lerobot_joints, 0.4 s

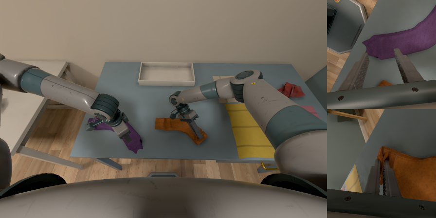R joints 67 14 -120 75 -79 100 -63, 396 -209 845, -64 -52 -57, 44 36 -82, 7. L joints 84 42 -121 139 59 -71 53, 362 191 959, 0 -1 -100, 78 63 0, 60. Torso joints 875. Base. Head 0 58. Camera 125 1 1585, 53 0 -85, 0 -100 0
{"right_j1.pos": 67.2, "right_j2.pos": 13.8, "right_j3.pos": -120.0, "right_j4.pos": 75.3, "right_j5.pos": -78.9, "right_j6.pos": 100.3, "right_j7.pos": -63.3, "right_grip.pos": 5, "left_j1.pos": 84.4, "left_j2.pos": 41.8, "left_j3.pos": -121.0, "left_j4.pos": 139.5, "left_j5.pos": 59.2, "left_j6.pos": -71.4, "left_j7.pos": 53.1, "left_grip.pos": 47, "t1.pos": 874.6, "forward.pos": 0.0, "left.pos": 0.0, "turn_left.pos": 0.0, "pan.pos": 0.0, "tilt.pos": 58.0}

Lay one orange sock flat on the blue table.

{"right_j1.pos": 67.7, "right_j2.pos": 14.5, "right_j3.pos": -120.0, "right_j4.pos": 76.9, "right_j5.pos": -79.0, "right_j6.pos": 100.1, "right_j7.pos": -62.3, "right_grip.pos": 16, "left_j1.pos": 84.4, "left_j2.pos": 41.7, "left_j3.pos": -121.0, "left_j4.pos": 139.4, "left_j5.pos": 59.2, "left_j6.pos": -71.3, "left_j7.pos": 53.0, "left_grip.pos": 47, "t1.pos": 874.5, "forward.pos": 0.1, "left.pos": 0.0, "turn_left.pos": 0.0, "pan.pos": 0.1, "tilt.pos": 57.9}
